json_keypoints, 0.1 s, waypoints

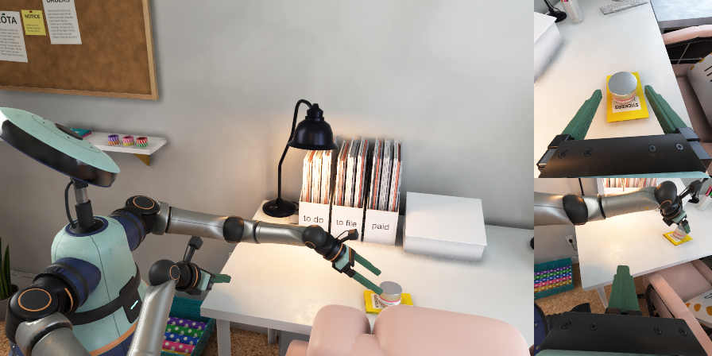R 369 79 167, 33 78 -53, 92 -38 1, 0. L 755 293 79, 82 8 -57, 9 -100 -1, 80. Camera 726 -875 892, -23 89 -40, 97 25 0
{"right": {"points": [329.1, -14.7, 230.5, 359.3, 83.2, 167.2, 377.8, 75.5, 167.3]}, "left": {"points": [657.3, 283.2, 148.1, 759.6, 243.0, 78.7, 750.8, 342.6, 80.0]}}

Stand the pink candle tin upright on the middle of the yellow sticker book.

{"right": {"points": [329.3, -15.2, 229.9, 359.4, 83.1, 167.2, 377.9, 75.5, 167.4]}, "left": {"points": [630.4, 280.8, 178.7, 732.4, 240.1, 109.0, 724.0, 339.8, 110.4]}}
